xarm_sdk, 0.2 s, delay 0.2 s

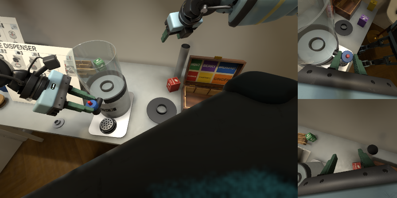R 535 -350 281, 58 -6 -81, -12 -99 -1, 65. L 420 41 219, -21 -60 -77, -94 33 0, 35. Base. Camera 154 -34 544, 49 -27 -83, -48 -88 0
right.set_servo_cartesian([535.4, -350.4, 280.5, -179.5, -35.7, -6.9])
right.set_gripper_position(502)
left.set_servo_cartesian([419.7, 41.1, 218.5, 179.8, -39.3, -109.3])
left.set_gripper_position(273)
base.move(0.0, 0.0, 0.0)

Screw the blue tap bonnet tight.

right.set_servo_cartesian([535.5, -350.5, 280.3, -179.5, -35.6, -6.9])
left.set_servo_cartesian([419.1, 40.6, 217.7, 179.7, -39.3, -92.5])
left.set_gripper_position(350)
